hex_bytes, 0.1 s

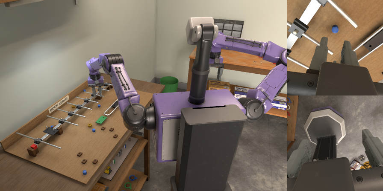R 358 559 1102, 0 100 0, 99 0 11, 94. L -305 751 1250, 0 100 0, 99 0 11, 27. Base. Camera 859, 0 52 85, 100 1 0

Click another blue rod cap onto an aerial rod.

8008008008008008000007F87FF8AF800800800B53800800800
